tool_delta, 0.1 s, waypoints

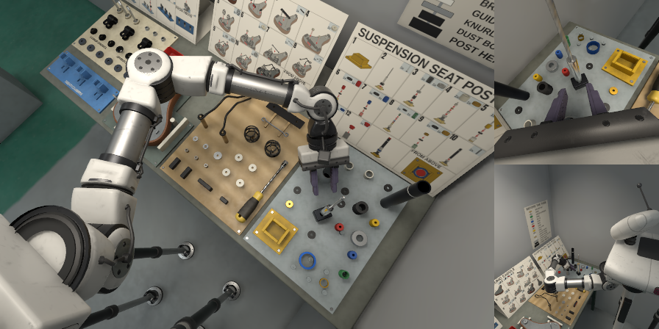R 134 690 153, 11 71 -69, -99 0 -15, 36. Base. Camera 790, -9 95 31, 100 9 0

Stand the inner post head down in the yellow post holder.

R507502520499499501500 B500500500
